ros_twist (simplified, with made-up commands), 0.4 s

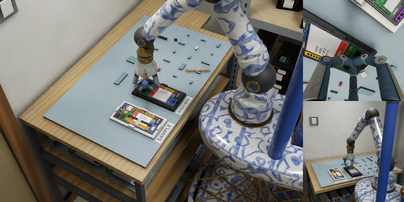R 467 10 29, 2 0 -100, 99 -13 1, 0, tips 0 -6 130, 7 4 130, -7 3 130. Base. Camera -15 966 1120, 29 -61 -74, -91 -40 -3

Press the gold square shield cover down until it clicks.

twist: {linear: {x: 0.000, y: 0.000, z: 0.045}, angular: {x: 0.00, y: 0.00, z: 0.00}}
gripper: {position: 0.040}
thumb: {thumb_x: 0.000, thumb_y: -0.063, thumb_z: 0.011}
index: {index_x: 0.061, index_y: 0.036, index_z: 0.014}
middle: {middle_x: -0.061, middle_y: 0.035, middle_z: 0.014}
cmd_vel: {linear: {x: 0.000, y: 0.000}, angular: {z: 0.000}}
